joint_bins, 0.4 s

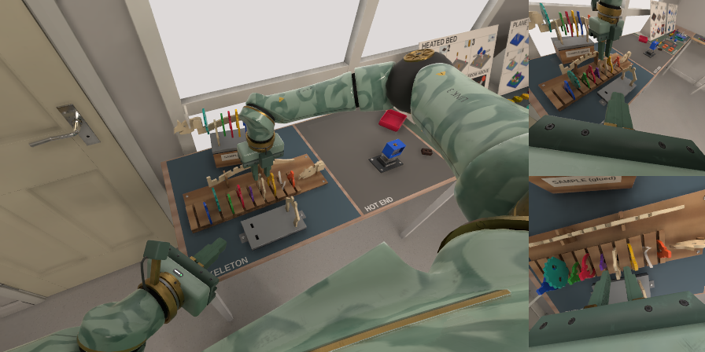R joints 82 39 -106 88 -121 79 -146, 477 -230 111, 0 0 -100, -9 -100 0, 24. L joints 50 37 -98 132 6 -53 74, 299 -43 190, 44 -77 -46, -87 -49 0, 0. Torso joints 453. Base. Head -28 52. Camera 99 -36 643, 54 -29 -79, -48 -88 0

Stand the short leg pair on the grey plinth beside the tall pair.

119 124 128 118 127 119 128 57 128 128 128 128 128 128 128 0 128 128 128 128 128 128
